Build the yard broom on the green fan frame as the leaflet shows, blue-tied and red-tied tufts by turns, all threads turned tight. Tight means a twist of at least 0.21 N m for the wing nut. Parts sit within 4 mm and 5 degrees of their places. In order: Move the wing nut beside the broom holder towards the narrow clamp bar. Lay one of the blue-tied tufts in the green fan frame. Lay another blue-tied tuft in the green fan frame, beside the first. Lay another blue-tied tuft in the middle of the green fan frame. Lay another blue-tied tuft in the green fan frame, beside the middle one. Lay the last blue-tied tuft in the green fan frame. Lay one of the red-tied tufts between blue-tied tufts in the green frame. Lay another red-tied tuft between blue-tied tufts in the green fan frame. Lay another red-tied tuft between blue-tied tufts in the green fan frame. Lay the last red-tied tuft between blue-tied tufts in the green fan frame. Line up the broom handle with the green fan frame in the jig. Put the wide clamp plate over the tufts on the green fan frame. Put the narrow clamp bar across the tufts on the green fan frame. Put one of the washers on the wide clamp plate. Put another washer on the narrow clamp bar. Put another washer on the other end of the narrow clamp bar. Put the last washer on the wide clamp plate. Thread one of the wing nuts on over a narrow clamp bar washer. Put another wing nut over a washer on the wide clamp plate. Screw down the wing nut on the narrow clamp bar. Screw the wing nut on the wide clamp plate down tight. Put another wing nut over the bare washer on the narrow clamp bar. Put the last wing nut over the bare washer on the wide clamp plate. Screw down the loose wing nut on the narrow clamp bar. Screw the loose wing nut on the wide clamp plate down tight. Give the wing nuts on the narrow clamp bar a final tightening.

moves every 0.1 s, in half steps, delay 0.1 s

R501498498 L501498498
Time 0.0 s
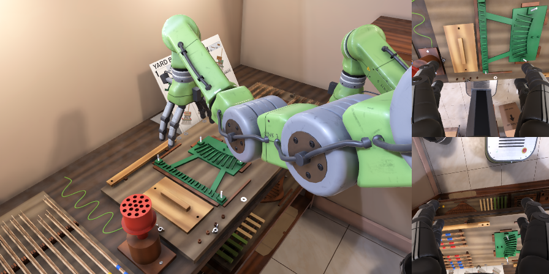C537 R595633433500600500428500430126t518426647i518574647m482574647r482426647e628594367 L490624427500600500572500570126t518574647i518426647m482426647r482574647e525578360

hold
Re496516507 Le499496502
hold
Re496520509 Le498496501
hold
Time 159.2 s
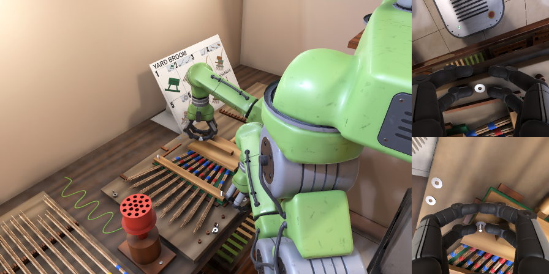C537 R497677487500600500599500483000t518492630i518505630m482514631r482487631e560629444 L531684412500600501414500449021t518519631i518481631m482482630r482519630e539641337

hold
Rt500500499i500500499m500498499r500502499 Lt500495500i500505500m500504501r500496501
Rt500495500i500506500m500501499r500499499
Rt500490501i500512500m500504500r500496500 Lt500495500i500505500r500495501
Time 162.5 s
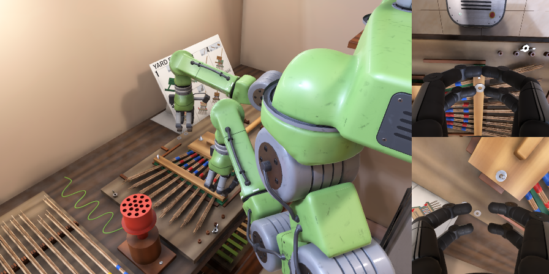C537 R481670493500600500485500401022t518481630i518519631m482519630r482481630e546609451 L515667411500600500436500423000t518508630i518495630m482486631r482513631e538631343

R487554504
R496548501502502499500
R500530500
R502512499
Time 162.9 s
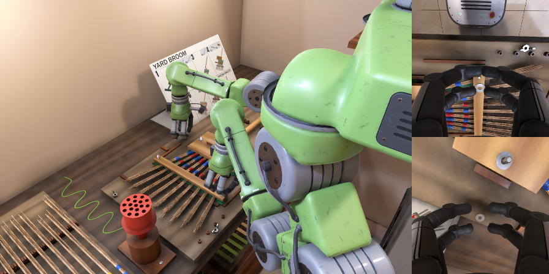C537 R479680494501600500479500402022t518481630i518519631m482519630r482481630e544612452 L515667411500600500436500423000t518508630i518495630m482486631r482513631e538631343

hold
R504500499501500502500 Lt500499499
hold
hold
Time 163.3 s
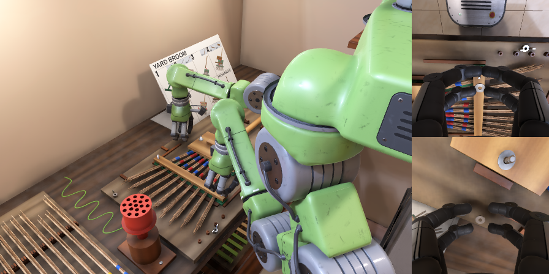C537 R479681494500600500479500402022t518481630i518519631m482519630r482481630e545612452 L515667411500600500436500423000t518508630i518495630m482486631r482513631e538631343

R502508499t500501500i500498499m500499499r500502499 L504510499
R502518499t500503499i500495498m500495498r500505498 L506522498
R502518499t500501500i500499500m500499500r500501500 L506524498
R501512498t500503499i500497499m500496499r500503499 L503522497
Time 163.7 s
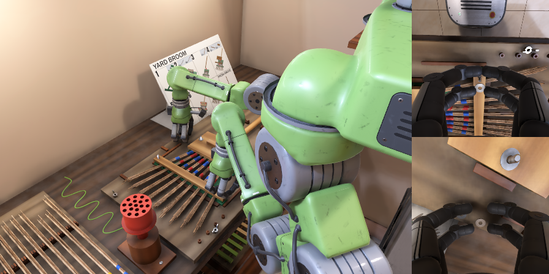C537 R479684494500600500479500402017t518483630i518516630m482516629r482484629e544613452 L515671411500600500436500423000t518508630i518495630m482486631r482513631e538634342

R501506498t500500501i500501501m500501501r500499501 L501516498
Rm500501501 L501512498
R502500499 L502510499
L502512499
